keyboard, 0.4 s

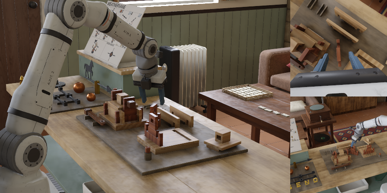R 28 514 1680, 14 94 32, 92 0 -39, 60. Camera 646, 0 29 96, 100 0 0

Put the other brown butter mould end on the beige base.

> d1 f34 w4 x21
